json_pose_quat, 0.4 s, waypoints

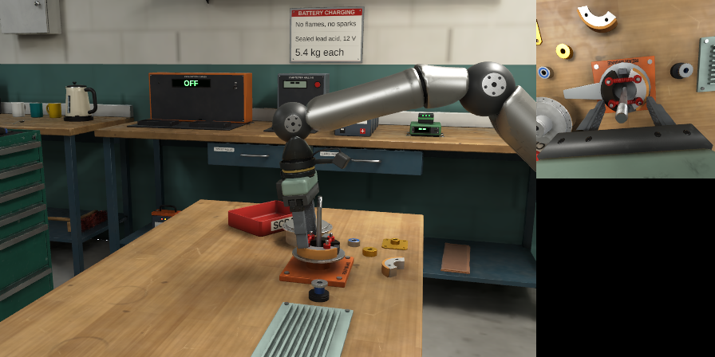R 624 72 73, -14 0 -99, 0 100 0, 74. Camera 418 1104 406, 26 -94 -21, -96 -27 0
{"arm": {"position": [0.624, 0.072, 0.073], "rotation": [0.070, -0.002, -0.998, 0.001], "gripper": 0.074}}

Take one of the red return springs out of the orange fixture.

{"arm": {"position": [0.623, 0.072, 0.072], "gripper": 0.051}}
